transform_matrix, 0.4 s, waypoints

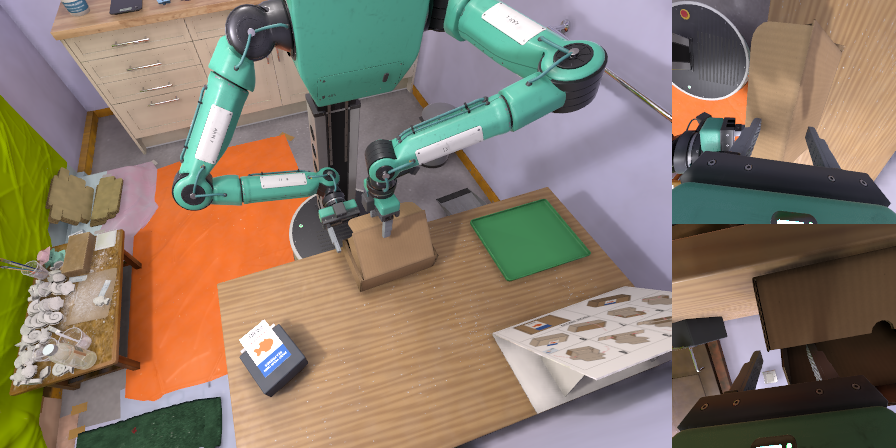R 451 -113 95, 98 3 -20, -3 100 1, 64. L 454 -32 169, 13 1 -99, 99 4 13, 66. Base. Camera 874 -264 896, -52 14 -84, 30 95 -3
right matrix: -0.197 -0.033 0.980 0.451 0.004 0.999 0.035 -0.113 -0.980 0.011 -0.196 0.095; gripper: 0.064
left matrix: -0.042 0.991 0.130 0.454 0.999 0.041 0.010 -0.032 0.005 0.130 -0.991 0.169; gripper: 0.066
base: 0.000 0.000 0.000

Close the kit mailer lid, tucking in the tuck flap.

right matrix: -0.223 -0.110 0.969 0.417 -0.046 0.994 0.103 -0.125 -0.974 -0.022 -0.227 0.103; gripper: 0.072
left matrix: -0.042 0.989 0.139 0.455 0.999 0.040 0.012 -0.032 0.007 0.139 -0.990 0.169
base: 0.000 0.000 0.001
